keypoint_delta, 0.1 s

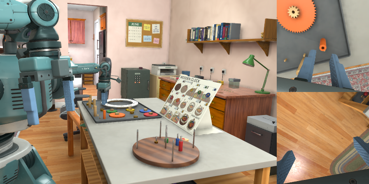R -184 142 519, 12 99 -4, 35 0 94, 110. L -193 316 1403, 0 100 1, -15 1 -99, 27. Base. Camera 424, 0 17 98, 100 -3 0

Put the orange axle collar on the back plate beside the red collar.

R500500500 L500502500500500500500500500 B500500500
